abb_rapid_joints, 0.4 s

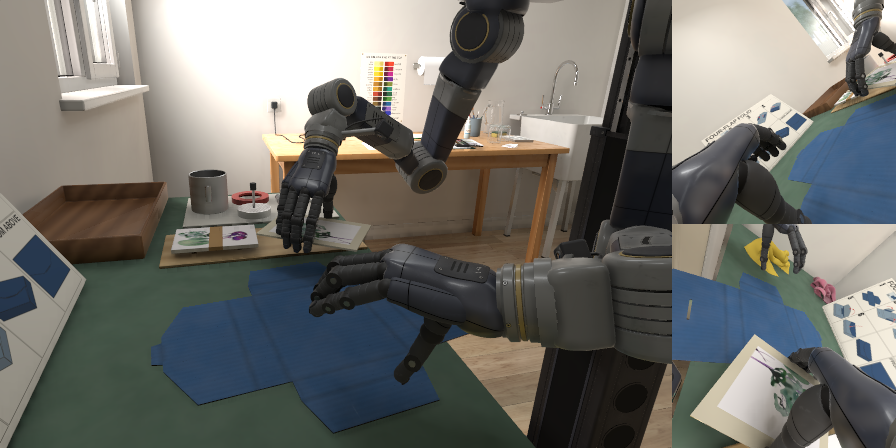R joints 55 27 -71 111 48 -86 -34, 402 -88 60, 3 -2 -100, 40 91 -1, 96, tips 16 -20 119, 21 112 121, 4 108 124, -12 111 119, -28 104 103. L joints 44 -12 5 113 75 -84 -78, 392 240 83, 53 -33 -78, -66 43 -62, 87, tips 15 10 124, 21 -93 125, 4 -91 125, -13 -91 122, -28 -92 108. Torso joints 568. Base. Camera 476 591 317, -15 -93 -33, -99 15 2
T_ROB_R: MoveAbsJ [54.6,26.7,-71.5,110.9,48.5,-85.6,-34.2], vmax, fine, tool0;
T_ROB_R: g_MoveTo 96.0;
T_ROB_R: Set_thumb [15.9,-20.0,118.8];
T_ROB_R: Set_index [21.3,112.3,120.6];
T_ROB_R: Set_middle [3.8,108.2,123.5];
T_ROB_R: Set_ring [-12.2,110.9,119.2];
T_ROB_R: Set_little [-27.7,103.8,102.5];
T_ROB_L: MoveAbsJ [43.6,-12.4,5.2,113.0,75.3,-83.8,-78.0], vmax, fine, tool0;
T_ROB_L: g_MoveTo 86.6;
T_ROB_L: Set_thumb [15.3,9.6,123.5];
T_ROB_L: Set_index [21.1,-93.2,125.4];
T_ROB_L: Set_middle [4.1,-90.9,125.4];
T_ROB_L: Set_ring [-12.6,-91.1,121.6];
T_ROB_L: Set_little [-27.9,-92.2,108.2];
Set_torso [568.0];
Set_base [0.0,0.0,0.0];

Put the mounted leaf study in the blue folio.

T_ROB_R: MoveAbsJ [38.5,23.7,-71.3,112.6,27.4,-81.2,-6.2], vmax, fine, tool0;
T_ROB_R: Set_thumb [13.2,-12.9,120.3];
T_ROB_R: Set_index [21.0,102.4,123.7];
T_ROB_R: Set_middle [3.8,104.2,124.2];
T_ROB_R: Set_ring [-12.6,107.8,120.4];
T_ROB_R: Set_little [-27.6,104.1,102.6];
T_ROB_L: MoveAbsJ [48.8,-7.6,12.2,102.5,89.0,-92.2,-85.4], vmax, fine, tool0;
T_ROB_L: g_MoveTo 73.1;
T_ROB_L: Set_thumb [15.3,-1.7,124.4];
T_ROB_L: Set_index [21.1,-89.0,125.1];
T_ROB_L: Set_middle [4.1,-89.9,125.3];
T_ROB_L: Set_ring [-12.6,-89.9,121.6];
T_ROB_L: Set_little [-27.9,-92.1,108.6];
Set_base [-0.1,-0.1,0.0];
